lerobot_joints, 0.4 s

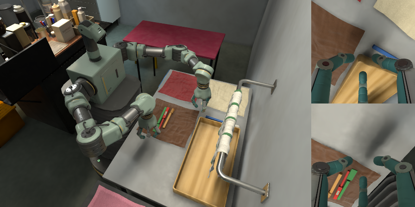R joints 106 41 -100 122 -111 101 47, 411 -170 884, 0 0 -100, -100 -1 0, 49, tips 0 -33 147, 28 16 147, -28 17 147. L joints 90 22 -78 72 -135 117 70, 613 119 884, 8 -5 -100, 51 86 0, 41, tips 0 29 147, 25 -14 147, -24 -15 147. Torso joints 244. Base. Camera 732 -695 1769, -31 61 -73, 91 42 -4
{"right_j1.pos": 106.1, "right_j2.pos": 41.3, "right_j3.pos": -100.2, "right_j4.pos": 121.9, "right_j5.pos": -111.1, "right_j6.pos": 101.3, "right_j7.pos": 47.2, "right_grip.pos": 35, "right_thumb_x.pos": 0.0, "right_thumb_y.pos": -32.7, "right_thumb_z.pos": 146.9, "right_index_x.pos": 28.1, "right_index_y.pos": 16.3, "right_index_z.pos": 146.7, "right_middle_x.pos": -28.5, "right_middle_y.pos": 16.7, "right_middle_z.pos": 147.0, "left_j1.pos": 89.5, "left_j2.pos": 21.5, "left_j3.pos": -78.4, "left_j4.pos": 72.3, "left_j5.pos": -135.2, "left_j6.pos": 117.0, "left_j7.pos": 70.0, "left_grip.pos": 29, "left_thumb_x.pos": 0.0, "left_thumb_y.pos": 28.7, "left_thumb_z.pos": 146.5, "left_index_x.pos": 24.9, "left_index_y.pos": -14.1, "left_index_z.pos": 146.8, "left_middle_x.pos": -24.4, "left_middle_y.pos": -14.6, "left_middle_z.pos": 146.7, "t1.pos": 244.0, "forward.pos": 0.0, "left.pos": 0.0, "turn_left.pos": 0.0}

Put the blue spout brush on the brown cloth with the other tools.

{"right_j1.pos": 106.1, "right_j2.pos": 41.4, "right_j3.pos": -100.2, "right_j4.pos": 121.9, "right_j5.pos": -111.1, "right_j6.pos": 101.3, "right_j7.pos": 47.2, "right_grip.pos": 35, "right_thumb_x.pos": 0.0, "right_thumb_y.pos": -32.8, "right_thumb_z.pos": 146.9, "right_index_x.pos": 28.2, "right_index_y.pos": 16.3, "right_index_z.pos": 146.7, "right_middle_x.pos": -28.5, "right_middle_y.pos": 16.9, "right_middle_z.pos": 146.9, "left_j1.pos": 88.1, "left_j2.pos": 16.6, "left_j3.pos": -73.8, "left_j4.pos": 53.6, "left_j5.pos": -136.3, "left_j6.pos": 111.2, "left_j7.pos": 76.6, "left_grip.pos": 29, "left_thumb_x.pos": 0.0, "left_thumb_y.pos": 28.8, "left_thumb_z.pos": 146.5, "left_index_x.pos": 25.0, "left_index_y.pos": -14.1, "left_index_z.pos": 146.7, "left_middle_x.pos": -23.9, "left_middle_y.pos": -14.0, "left_middle_z.pos": 146.6, "t1.pos": 244.0, "forward.pos": 0.1, "left.pos": 0.0, "turn_left.pos": 0.0}
